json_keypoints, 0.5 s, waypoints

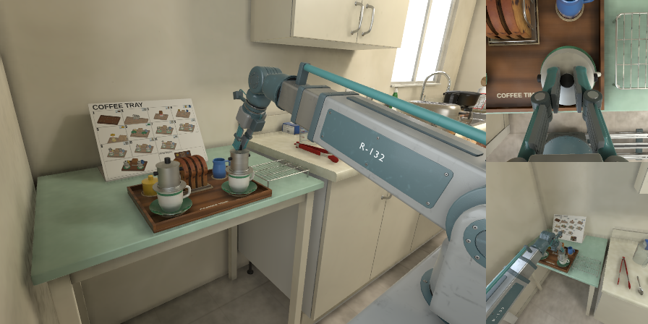R 700 -46 173, 50 0 -86, 0 -100 0, 14. Base. Camera 20 427 398, 77 -55 -33, -58 -82 1
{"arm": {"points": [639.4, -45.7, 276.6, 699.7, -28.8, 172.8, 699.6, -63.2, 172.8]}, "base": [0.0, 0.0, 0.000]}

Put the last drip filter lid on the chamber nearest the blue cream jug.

{"arm": {"points": [638.3, -45.7, 279.0, 698.6, -22.3, 175.2, 698.4, -69.9, 175.2]}, "base": [0.0, -0.1, 0.000]}
